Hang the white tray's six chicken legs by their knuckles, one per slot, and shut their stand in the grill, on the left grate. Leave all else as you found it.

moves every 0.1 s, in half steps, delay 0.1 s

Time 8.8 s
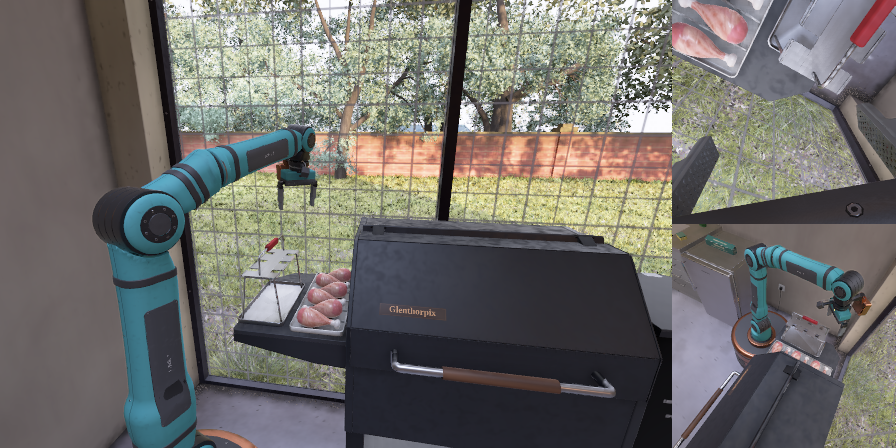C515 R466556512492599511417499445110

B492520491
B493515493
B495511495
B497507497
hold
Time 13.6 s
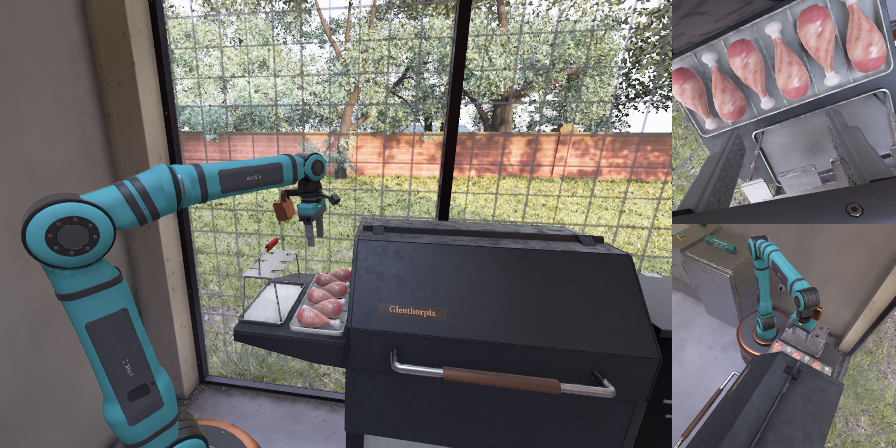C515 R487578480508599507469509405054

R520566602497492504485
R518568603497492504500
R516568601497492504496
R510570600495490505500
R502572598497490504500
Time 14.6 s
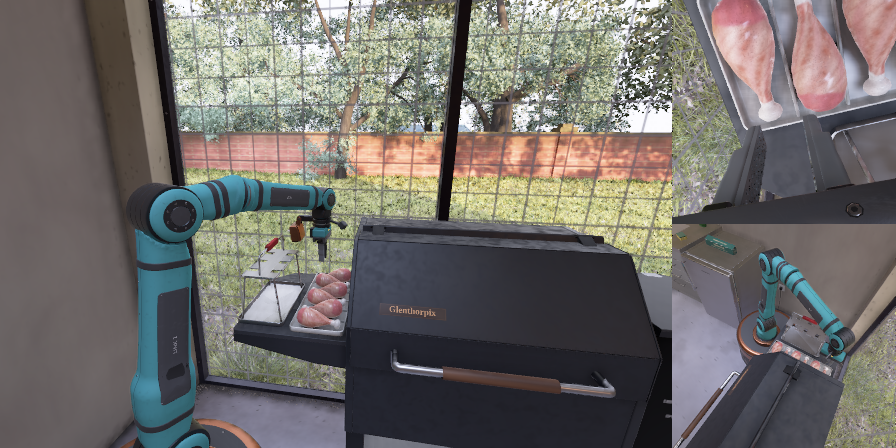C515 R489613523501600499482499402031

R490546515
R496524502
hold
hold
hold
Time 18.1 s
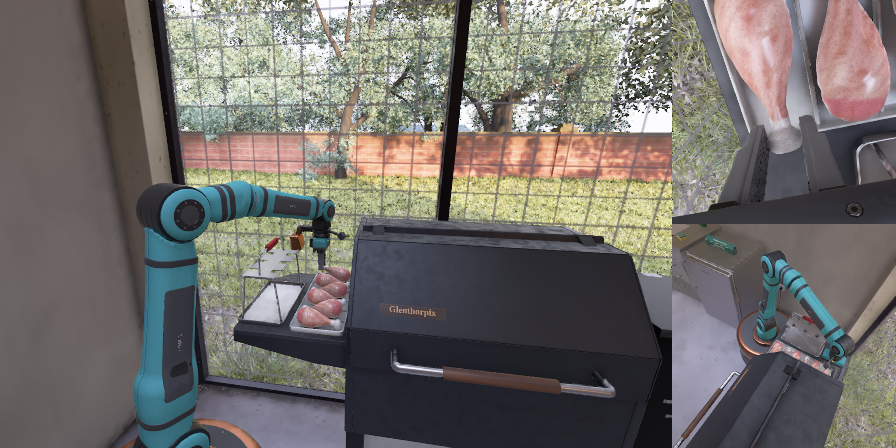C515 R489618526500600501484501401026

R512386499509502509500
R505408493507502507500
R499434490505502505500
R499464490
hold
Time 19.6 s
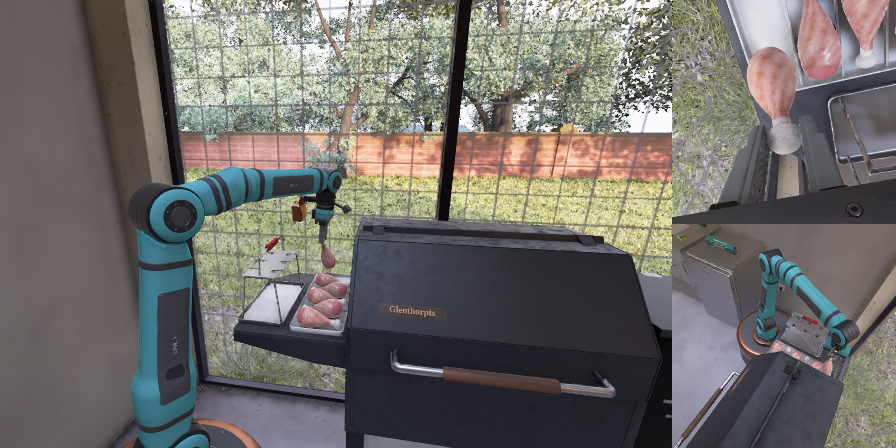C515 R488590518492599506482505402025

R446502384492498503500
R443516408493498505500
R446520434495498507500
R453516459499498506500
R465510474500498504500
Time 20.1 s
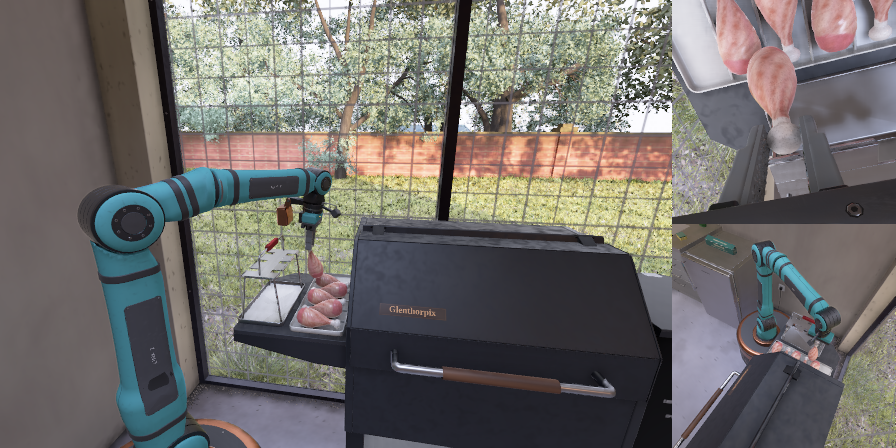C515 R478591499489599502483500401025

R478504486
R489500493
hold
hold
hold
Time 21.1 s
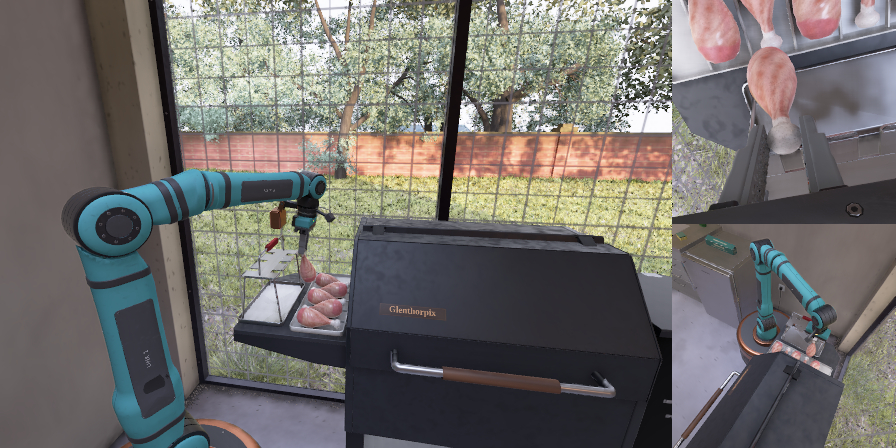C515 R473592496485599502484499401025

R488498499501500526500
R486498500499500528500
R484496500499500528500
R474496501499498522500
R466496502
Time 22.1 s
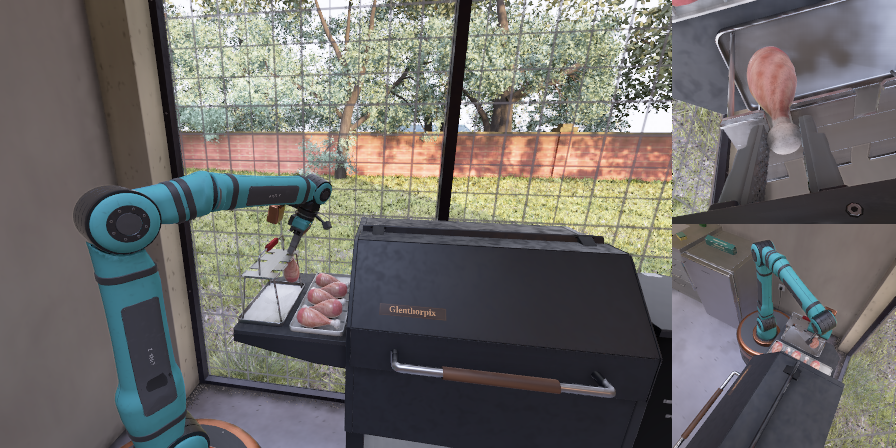C515 R463593497463593502485496401025

hold
R498498498
hold
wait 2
R498498498500500500511
R496496498
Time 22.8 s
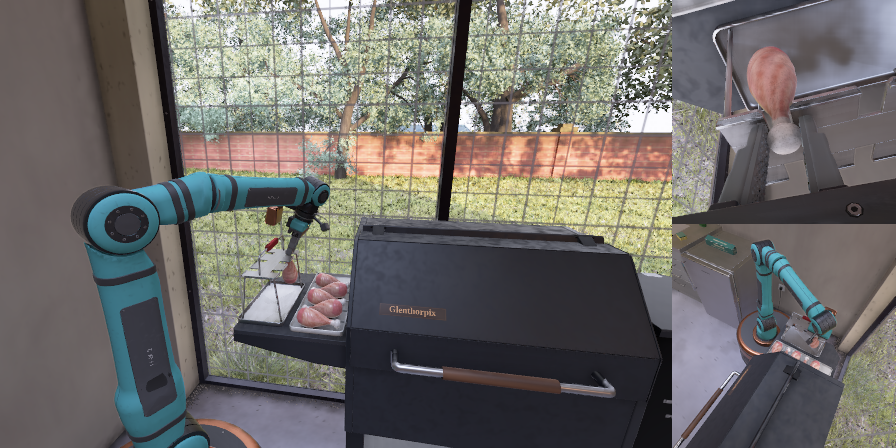C515 R462594498463593502485496401025

R498484498
R502468496
R514448480502500496500
R530440462505500491500
R550462432508502485500
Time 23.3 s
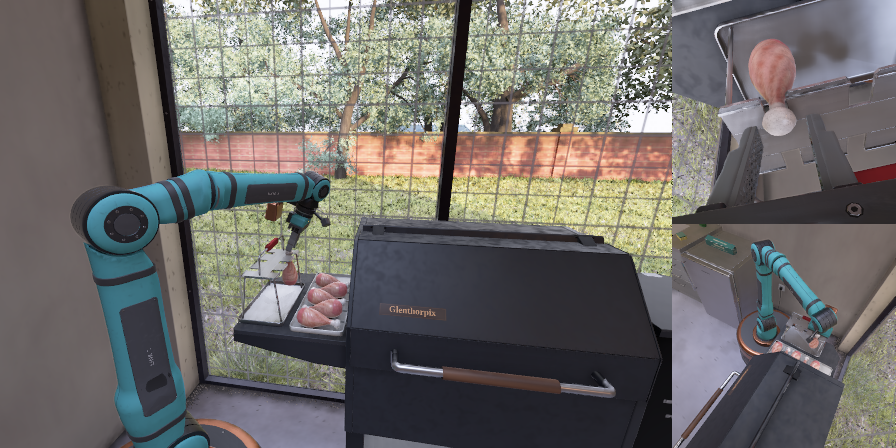C515 R463587495464593503485497401036

R568498409510504481497
R576530398509506477500
R580544394509504475500
R578552394509504475500
R578554392509504473500
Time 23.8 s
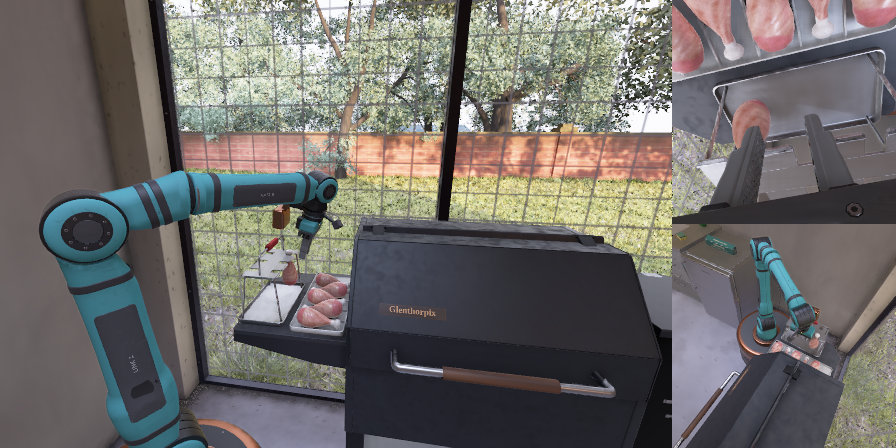C515 R479592475479597511482507402033

R574558394509506473500
R574560394509506473497
R572564395509506473497
R572568399507504473500
R565574408507504475500
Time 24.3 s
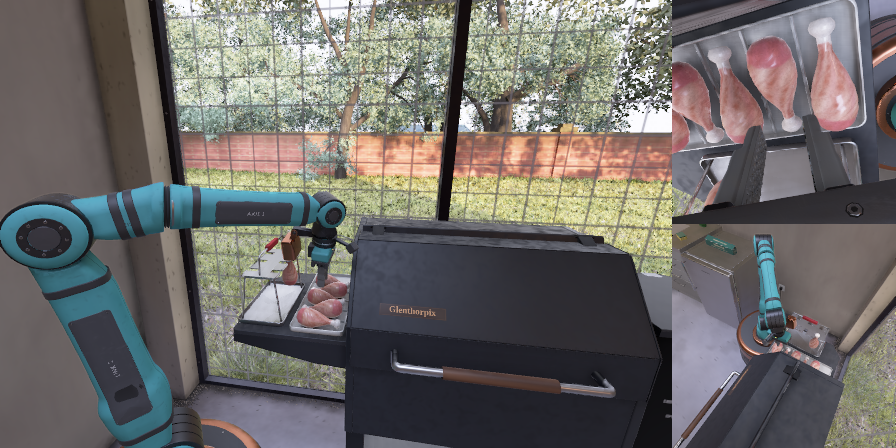C515 R495605453498598519481518404030

R555576423505504477500
R536568451
R517552478
R505530495
hold
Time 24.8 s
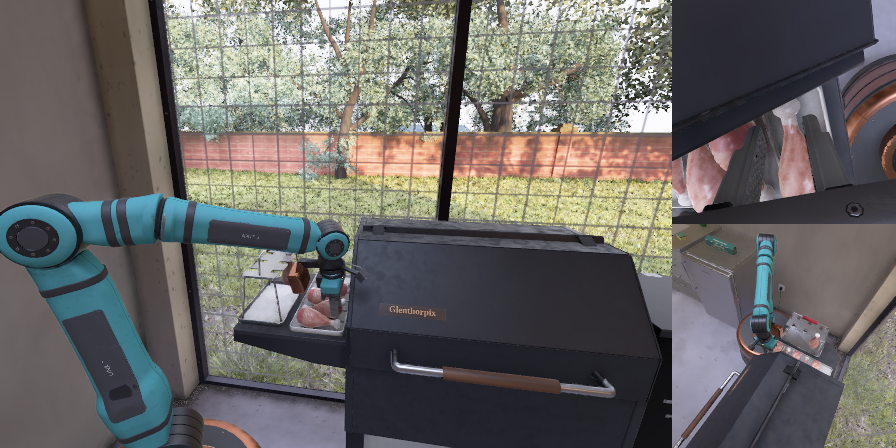C515 R503618443508597521481522404030

R498502500
hold
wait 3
R498500500
hold
hold
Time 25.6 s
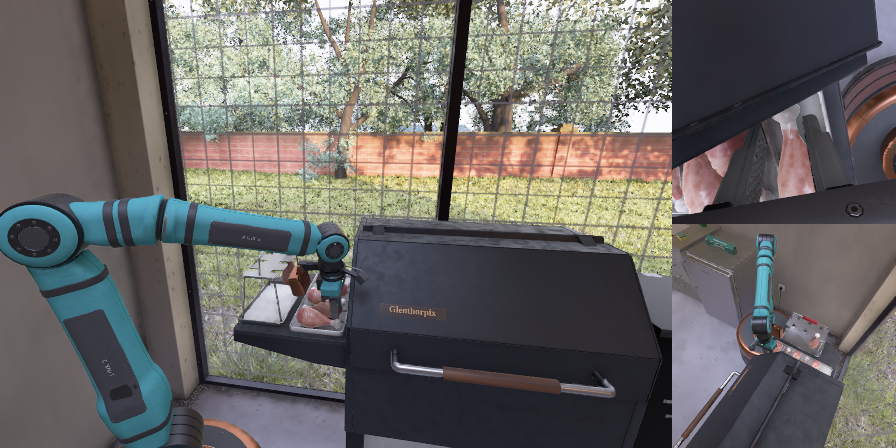C515 R503619443508597521481522404030

hold
R498506502500502500500
R499516506
R499528510502504502500
R499536510502504502500
R499540508502504502500
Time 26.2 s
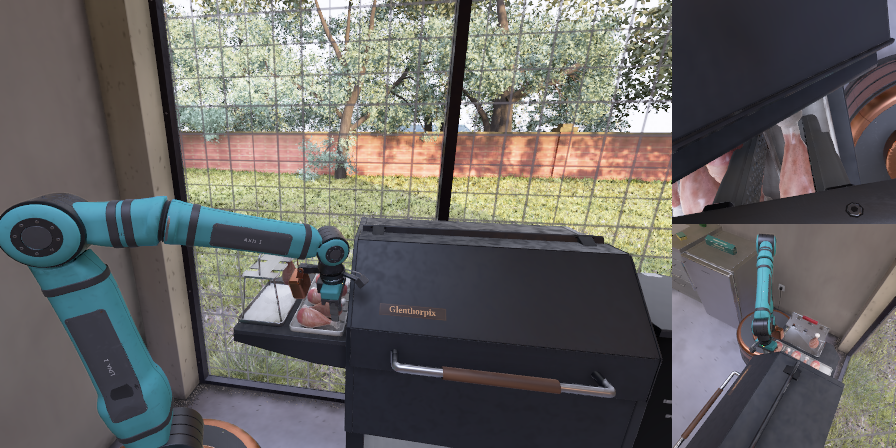C515 R503622444508597521479522405030

R499540506
R500536504
R500528502
hold
R498506500
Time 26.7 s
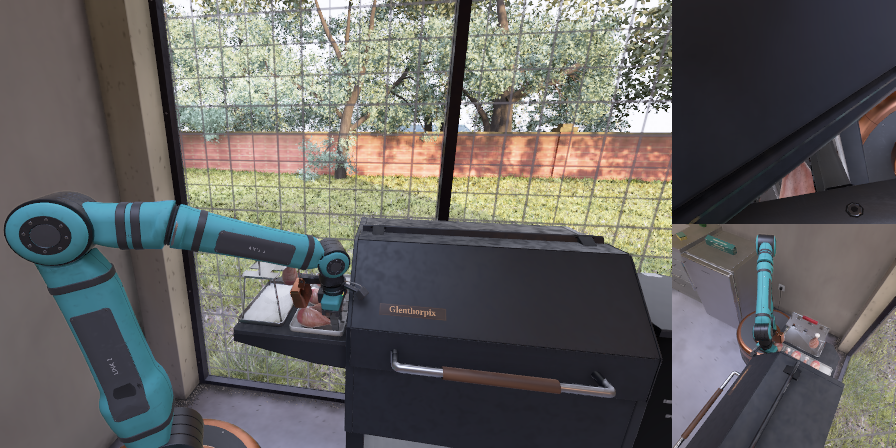C515 R503631445508597521478523405030

hold
R498498500500500500491
hold
hold
hold
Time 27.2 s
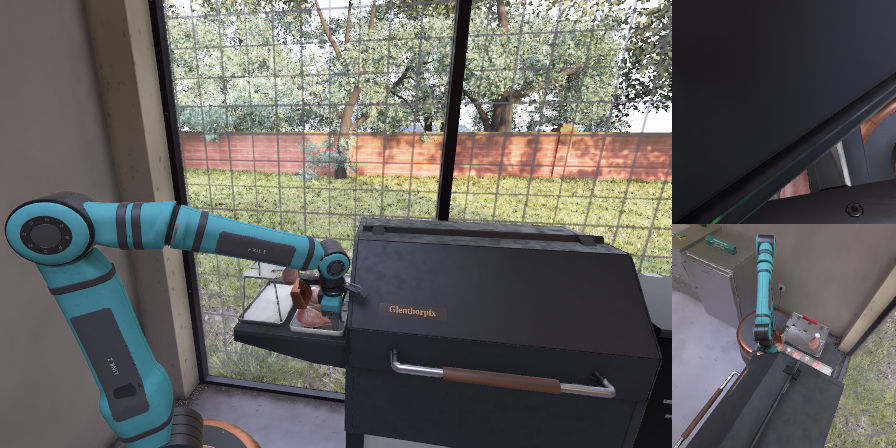C515 R503631445508597521478523405025

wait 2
R498484498500500500509
R494466499
R488436499
R482410502
R466390504
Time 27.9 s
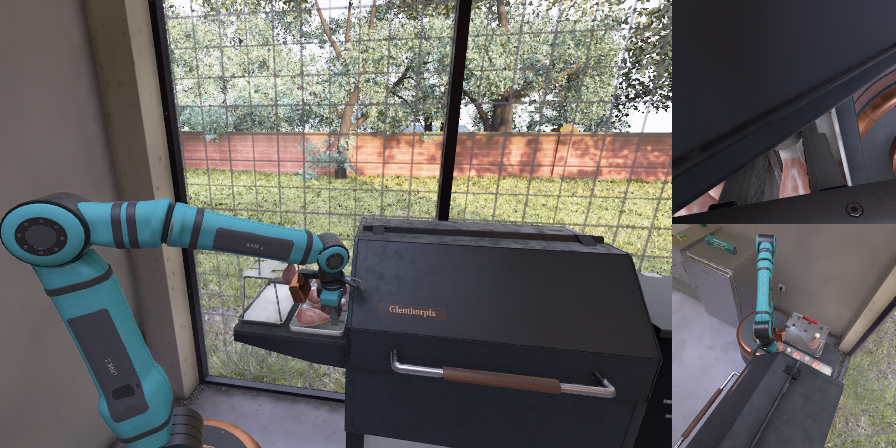C515 R502624445508597521478522405026

R450386506498498498500
R432388508494496497500
R424394503489494493500
R417406484485492492500
R414424458481492490500
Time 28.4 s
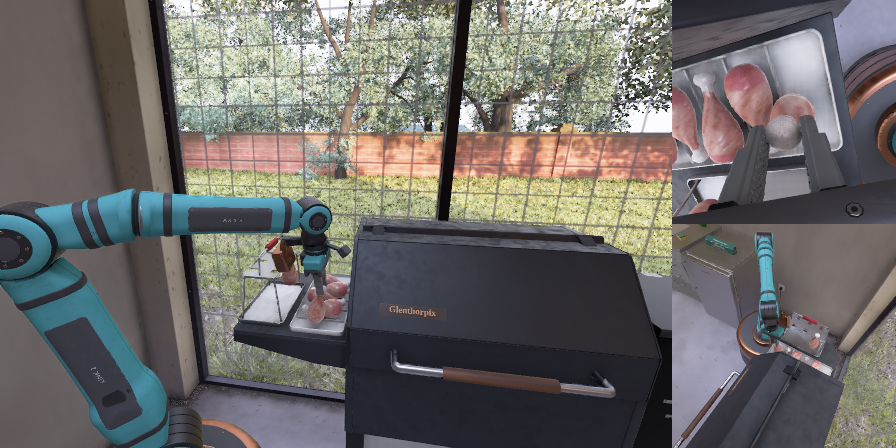C515 R488599446511598516482517403026

R406442439481494492500
R400460435483496494500
R387474451489496495500
R378484474494498497500
R375490495496498498500
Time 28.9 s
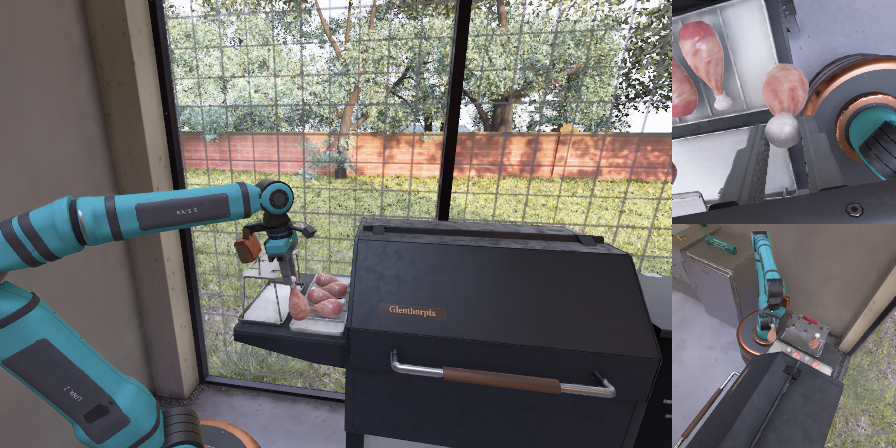C515 R466591435516599505486507401026

R376492507496500502500
R387494514
R395496517498498504500
R402498520498498504500
R406496525497498506500
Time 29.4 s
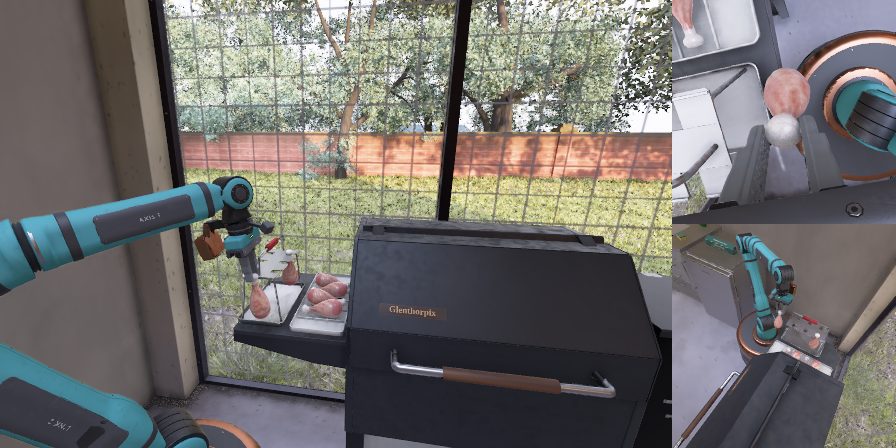C515 R442590438515599503486505401026

R413496529
R417498534497498506500
R425500545
R433502560498500502500
R445502577498500498500
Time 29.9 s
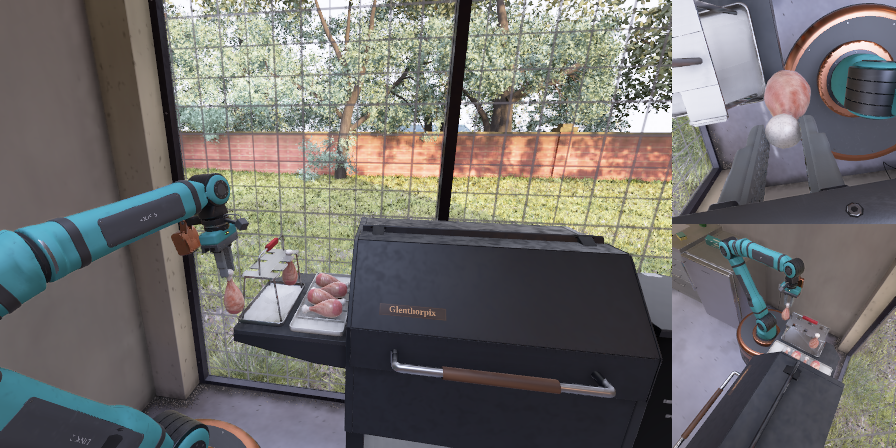C515 R425589445513599501487502401026

R467506597497502494500
R493510606499502490500
R518514597498502486500
R531512571498502486500
R532508545499502488500
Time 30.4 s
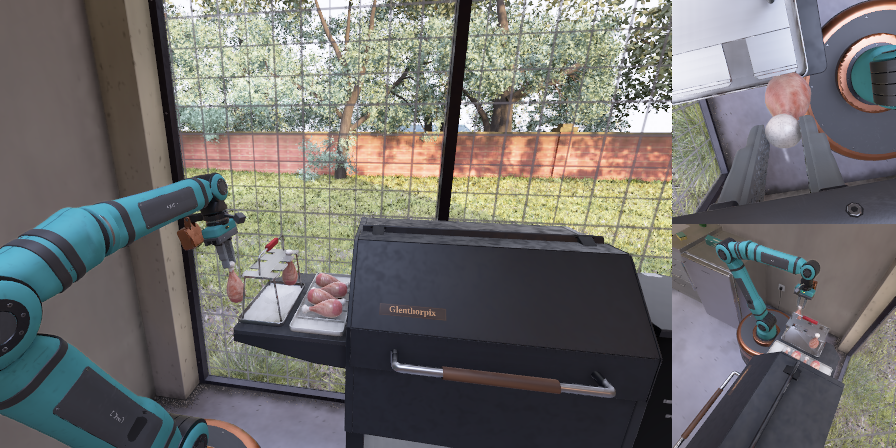C515 R424592464520598498485501401026

R525504525497502490500
R513502510
hold
hold
hold
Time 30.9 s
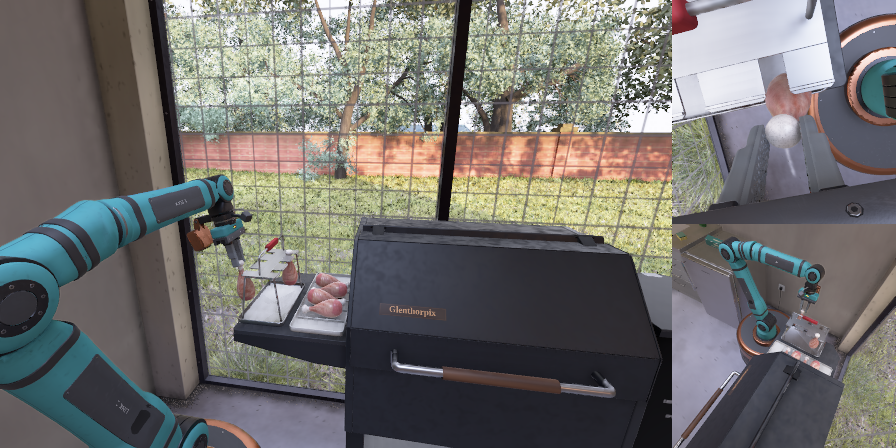C515 R427592467524597497484501401026

hold
R500498500502500504500
R502498500505500509500
R506496499508500515500
R508496499508500519500
R508496497509500521500
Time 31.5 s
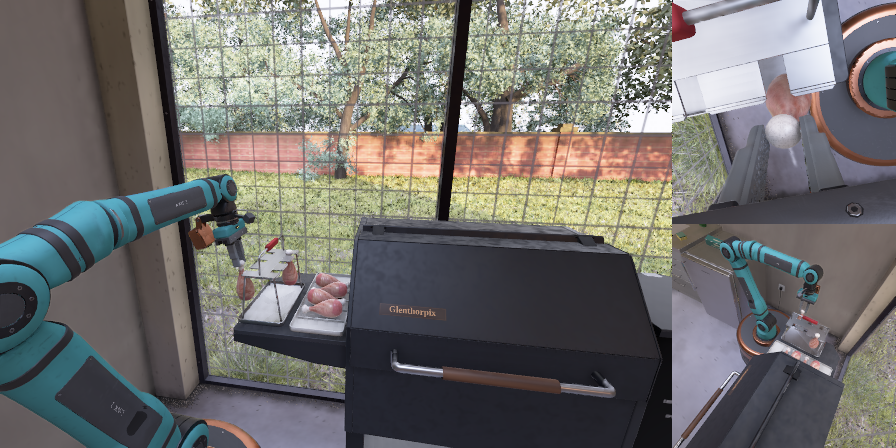C515 R428592467516599501484503401026

R510496497509500523500
R512496499509500521500
R518496498508500517500
R526498497
R532498494
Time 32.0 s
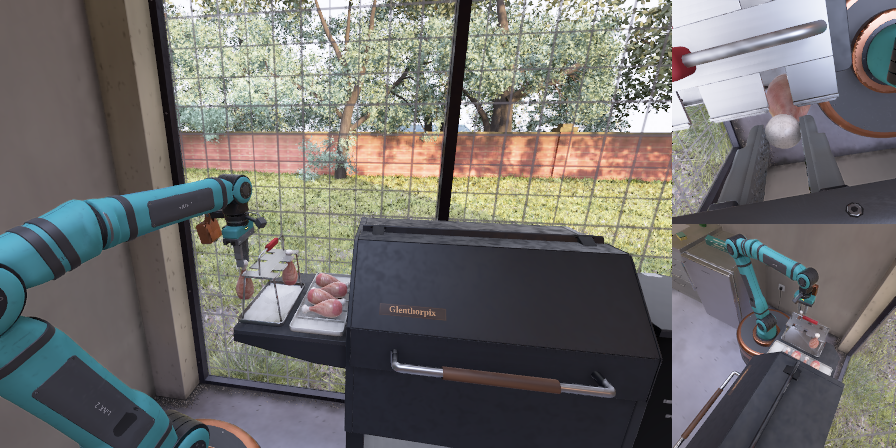C515 R431592467502600507484507402026

R536500494
R534504494
R524508495
R514512498
R504510500
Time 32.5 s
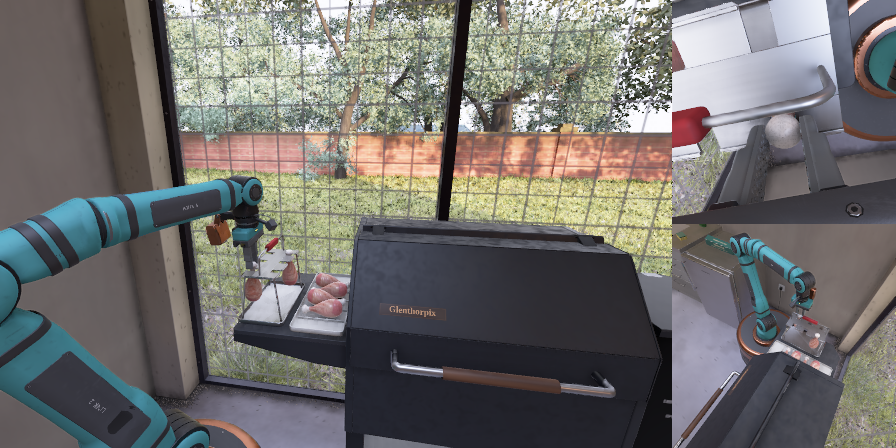C515 R438593465502600507484507402026

hold
hold
hold
R500498500500500500511
R500496500
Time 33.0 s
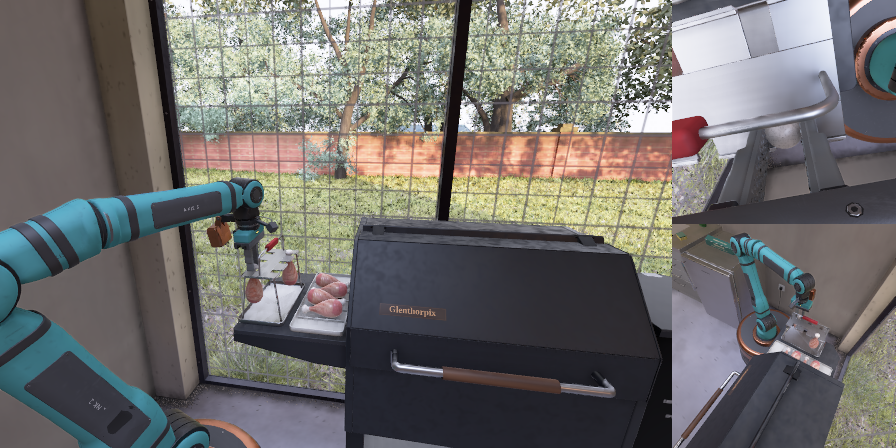C515 R438594465502600507484507402028

R500486500
R498470500
R494442503500508502500
R491420507500516502500
R492420513500528502500
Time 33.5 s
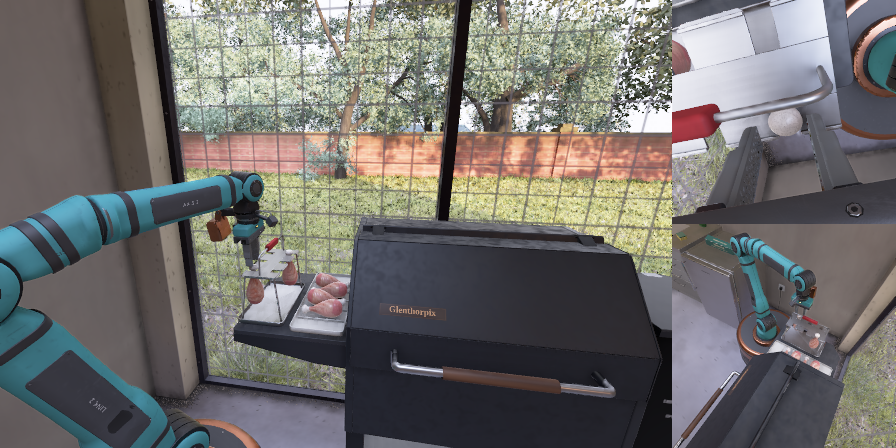C515 R438588466501600507481507402037

R494436517500538502500
R498454518498544502500
R502464518498546502500
R506472517498546502500
R508476517498546502500
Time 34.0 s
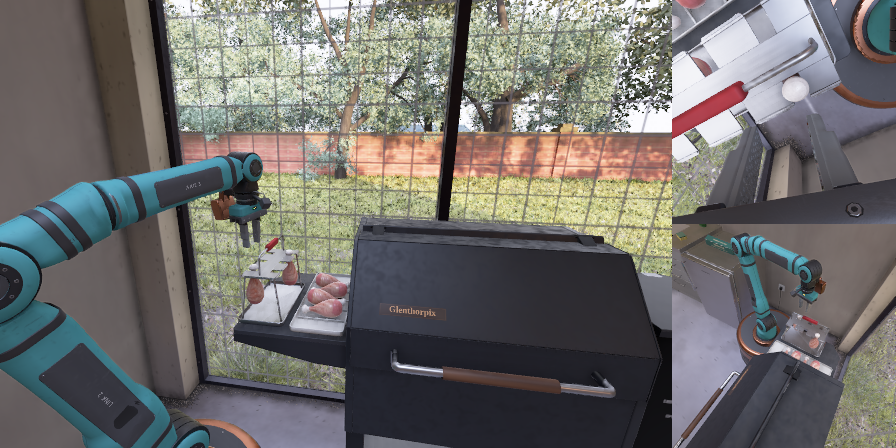C515 R438575469502600506451506413037

R512480517498546502500
R512480517498544502500
R514482514500544502500
R514482516500544502503
R516482516498546502500
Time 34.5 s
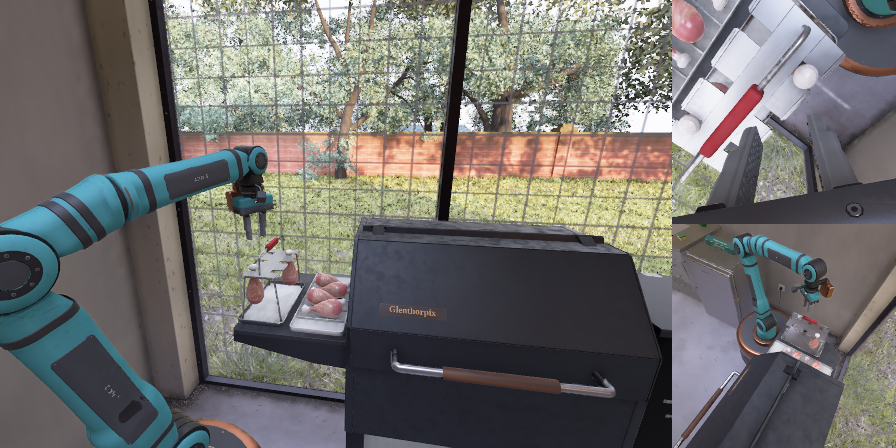C515 R441572473501600505424504435038

R514484516498546502500
R516484516498546500500
R514484514498546500500
R514484514498546500500
R514484514498544502500
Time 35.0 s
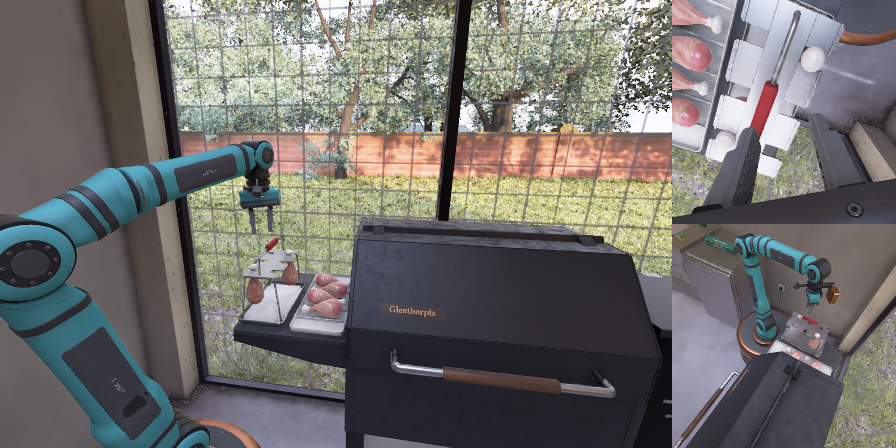C515 R445568476501600502406502465040

R514486514498544502500
R516488514498544502500
R514490514498546500500
R514496514498546500500
R514514514498544500500
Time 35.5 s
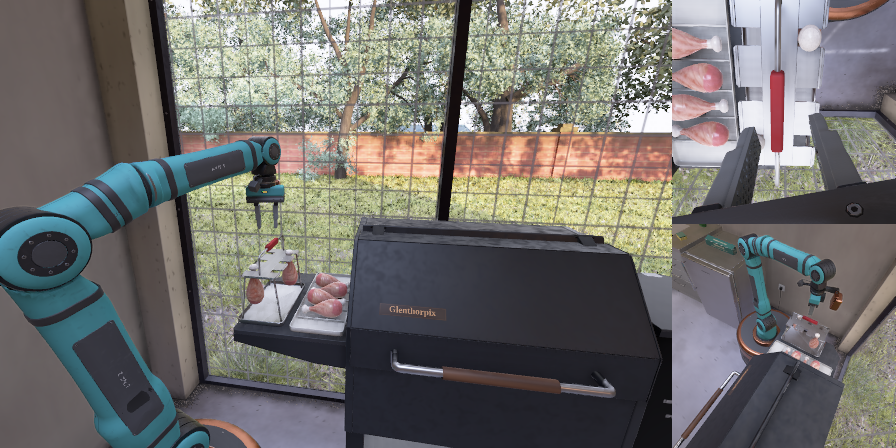C515 R448566480501600501400501495040

R512530513498538500500
R507538507500524500500
R502536502
R500522498
R498510498500500500500
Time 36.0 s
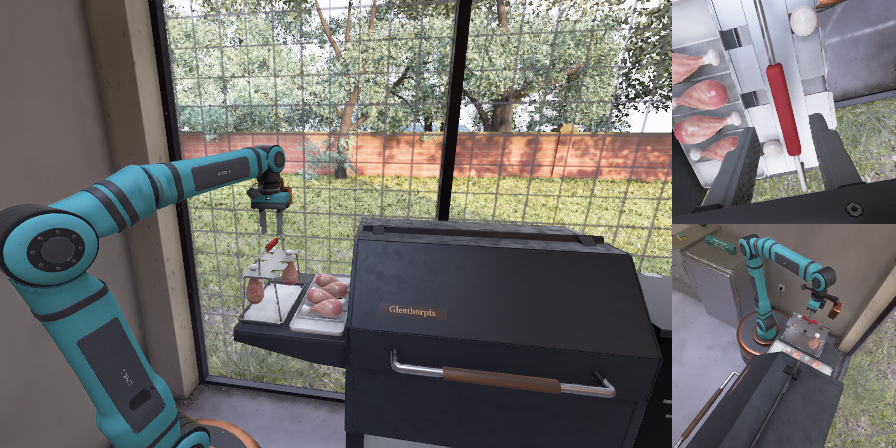C515 R451573482500600500401500516040

hold
hold
hold
R498508498500500500496
R498518498
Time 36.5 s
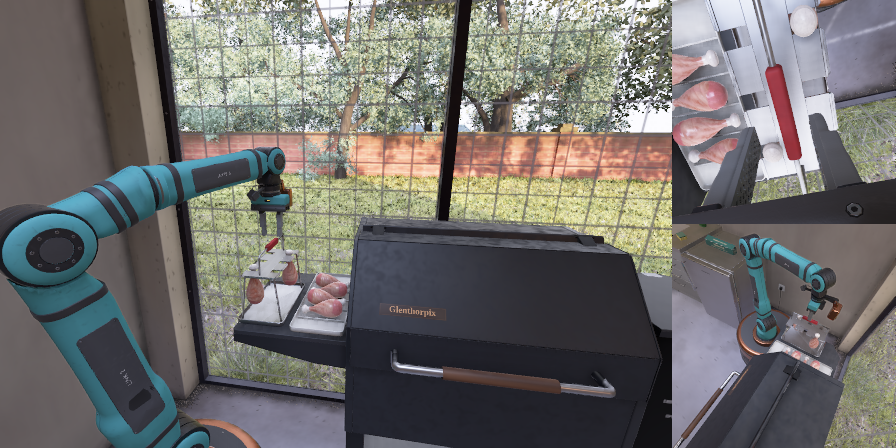C515 R450574482500600500401500516036

R496532498
R496540498
R496546498
R498544498
R498538498
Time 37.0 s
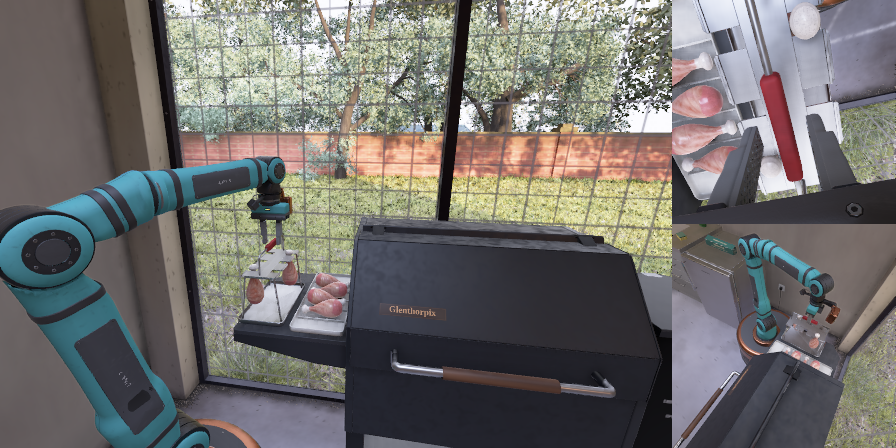C515 R450581482500600500401500516036

R498528498
R498516498
hold
hold
R498498500500500500464
hold
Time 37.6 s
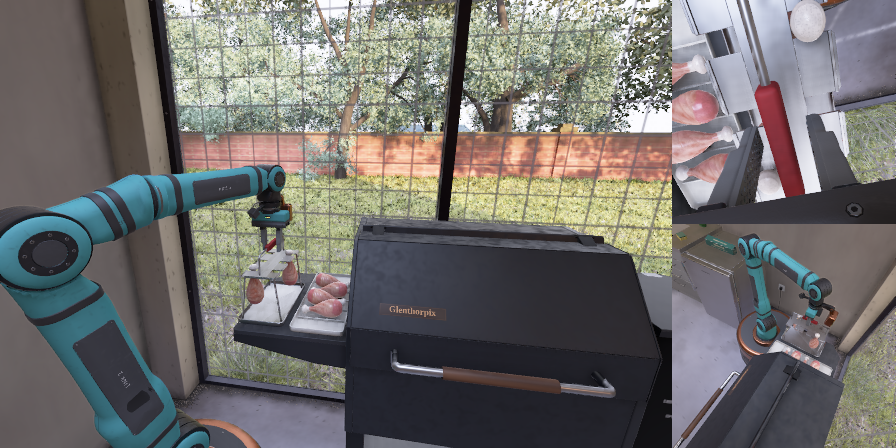C515 R450586482500600500401500516036

hold
hold
hold
hold
hold
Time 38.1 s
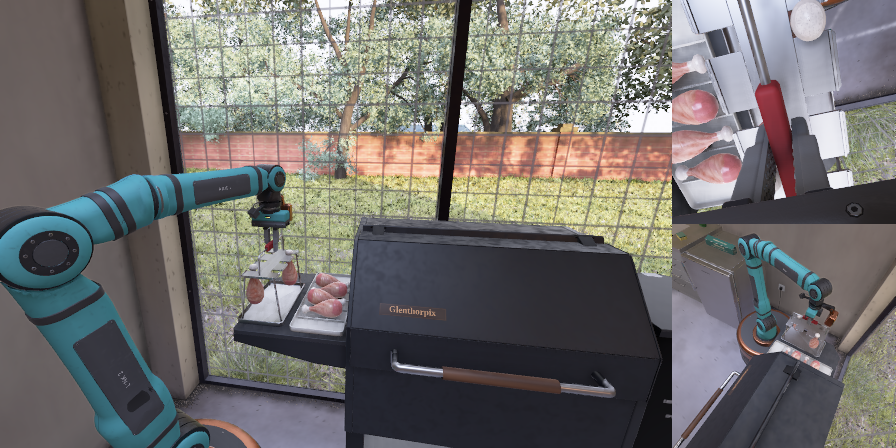C515 R450586482500600500401500516014

R497484494500498500500
R494472487500494500500
R483462462500482500500
R474460435502470500500
R465464413502460500500
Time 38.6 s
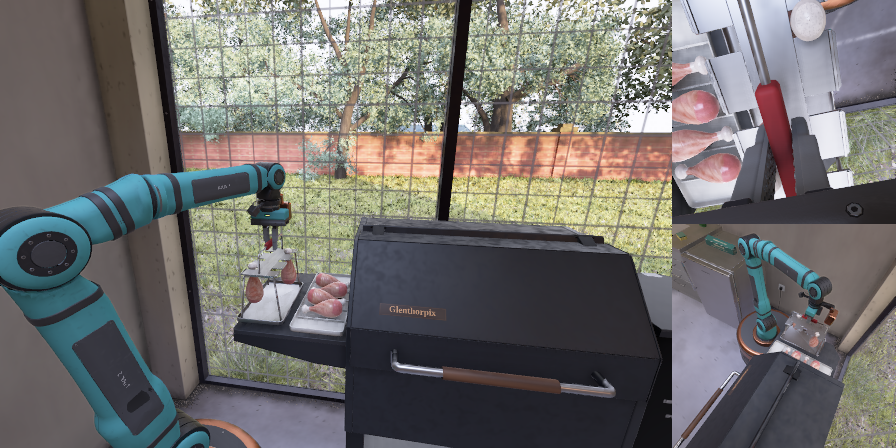C515 R449584480500600499401500512014

R465476406502456500500
R465490408502454500500
R469502411502456500500
R475512426500464500500
R484522448500474498500
